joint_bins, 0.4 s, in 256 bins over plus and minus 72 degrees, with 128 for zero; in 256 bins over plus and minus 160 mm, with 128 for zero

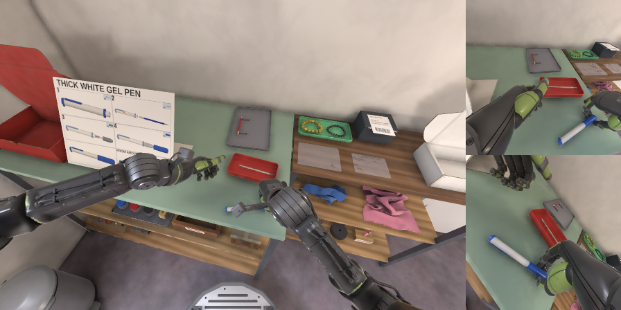R joints 10 17 -38 129 -5 -98 34, 377 -103 15, 1 -8 -100, 100 8 0, 12, tips 14 31 124, 23 58 125, 6 58 125, -10 43 56, -22 42 51. L joints 51 51 -71 121 48 -47 82, 417 50 76, -17 -62 -76, -99 10 14, 0, tips 64 -95 79, 23 -66 97, 5 -69 102, -12 -64 97, -30 -57 84. Torso joints 403. Base. Head 0 49. Camera 98 1 569, 66 0 -75, 0 -100 0

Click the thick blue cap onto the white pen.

128 128 128 128 128 128 128 82 128 116 129 128 140 128 128 139 128 128 128 130 128 127 129 128 128 128 128 128 128 128 0 128 128 128 128 128 128 128 128 128 128 128 128 128 128 128 128 128 128 128 128 128
